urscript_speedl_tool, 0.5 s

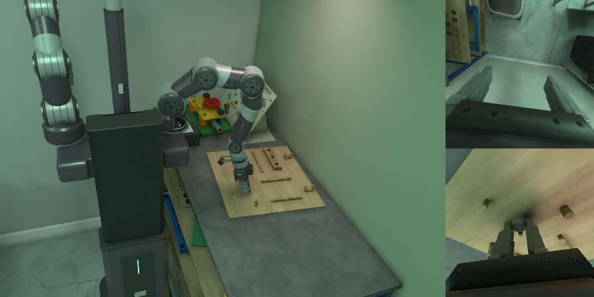R 184 1052 1205, 28 96 -7, 22 0 98, 25. L -612 715 1393, 0 100 0, -95 0 -32, 94. Base. Camera 1082, 5 58 81, 100 -8 0

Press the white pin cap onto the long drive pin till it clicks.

speedl(in_tool([-0.001, 0.065, -0.087, -0.07, 0.01, -0.22]), a=5) # right
rq_move(254) # right
speedl(in_tool([0.001, 0.000, 0.000, 0.00, 0.00, 0.00]), a=5) # left
rq_move(0) # left
set_base([0.000, 0.000, 0.000])
